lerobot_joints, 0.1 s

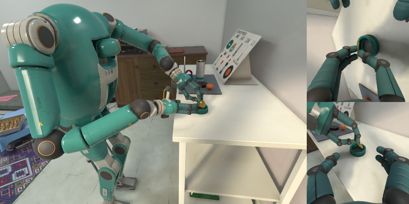R joints 15 26 -23 112 45 -32 63, 484 -51 847, 67 68 -28, 73 -67 12, 89, tips 0 -54 146, 12 52 147, -12 52 147. L joints 59 43 -66 108 18 -53 59, 539 25 837, 67 -40 -63, -54 31 -78, 0, tips 0 7 145, 12 -7 146, -12 -6 146. Torso joints 469. Base. Camera 479 -684 1205, -19 86 -47, 98 18 -7
{"right_j1.pos": 15.3, "right_j2.pos": 25.8, "right_j3.pos": -22.8, "right_j4.pos": 112.3, "right_j5.pos": 45.3, "right_j6.pos": -31.6, "right_j7.pos": 62.6, "right_grip.pos": 71, "right_thumb_x.pos": 0.0, "right_thumb_y.pos": -54.0, "right_thumb_z.pos": 145.7, "right_index_x.pos": 11.5, "right_index_y.pos": 52.3, "right_index_z.pos": 146.9, "right_middle_x.pos": -11.5, "right_middle_y.pos": 52.3, "right_middle_z.pos": 146.9, "left_j1.pos": 59.1, "left_j2.pos": 43.5, "left_j3.pos": -65.8, "left_j4.pos": 108.3, "left_j5.pos": 17.7, "left_j6.pos": -52.6, "left_j7.pos": 59.3, "left_grip.pos": 0, "left_thumb_x.pos": 0.0, "left_thumb_y.pos": 7.5, "left_thumb_z.pos": 144.8, "left_index_x.pos": 11.5, "left_index_y.pos": -7.1, "left_index_z.pos": 146.0, "left_middle_x.pos": -11.5, "left_middle_y.pos": -6.4, "left_middle_z.pos": 146.1, "t1.pos": 469.4, "forward.pos": 0.0, "left.pos": 0.0, "turn_left.pos": 0.0}

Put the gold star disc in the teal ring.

{"right_j1.pos": 15.3, "right_j2.pos": 25.8, "right_j3.pos": -22.8, "right_j4.pos": 112.3, "right_j5.pos": 45.3, "right_j6.pos": -31.6, "right_j7.pos": 62.6, "right_grip.pos": 71, "right_thumb_x.pos": 0.0, "right_thumb_y.pos": -54.6, "right_thumb_z.pos": 145.9, "right_index_x.pos": 11.5, "right_index_y.pos": 52.4, "right_index_z.pos": 146.9, "right_middle_x.pos": -11.5, "right_middle_y.pos": 52.4, "right_middle_z.pos": 146.9, "left_j1.pos": 58.4, "left_j2.pos": 42.4, "left_j3.pos": -66.0, "left_j4.pos": 106.6, "left_j5.pos": 16.7, "left_j6.pos": -51.4, "left_j7.pos": 59.2, "left_grip.pos": 0, "left_thumb_x.pos": 0.0, "left_thumb_y.pos": -4.2, "left_thumb_z.pos": 139.0, "left_index_x.pos": 11.5, "left_index_y.pos": 1.9, "left_index_z.pos": 142.1, "left_middle_x.pos": -11.5, "left_middle_y.pos": 0.9, "left_middle_z.pos": 142.7, "t1.pos": 469.4, "forward.pos": -0.2, "left.pos": -0.1, "turn_left.pos": 0.0}
